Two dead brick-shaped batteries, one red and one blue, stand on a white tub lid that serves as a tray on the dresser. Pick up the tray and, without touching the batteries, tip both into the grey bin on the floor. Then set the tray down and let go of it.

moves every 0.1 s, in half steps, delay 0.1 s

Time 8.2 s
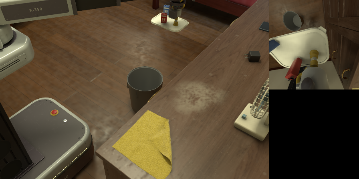C545 R542682530500600499576499435000e518633522

R466552601
R468566593
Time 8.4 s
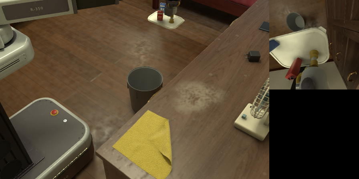C545 R538686540500600499576499435000e515636531

R473580584
R476590572
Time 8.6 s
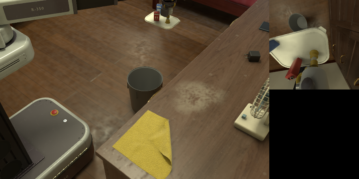C545 R535693549500600499576499435000e512642539

R482600559
R484606550
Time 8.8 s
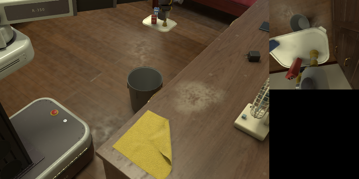C545 R533702556500600500576500435000e510649546

R487610540
R489614534
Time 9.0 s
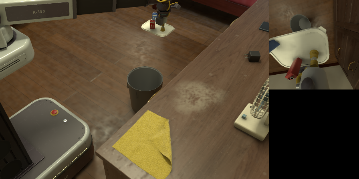C545 R531713561500600500576500435000e509658550

R491616526
R492616523
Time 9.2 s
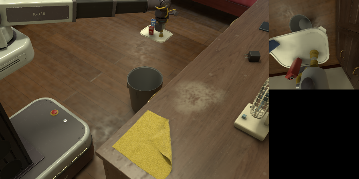C545 R530725564500600500576500435000e508669554

R493616517
R496620514
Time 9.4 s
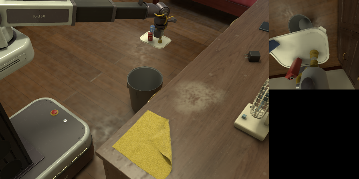C545 R529737566500600500576500435000e507679556

R497618510
R498620508
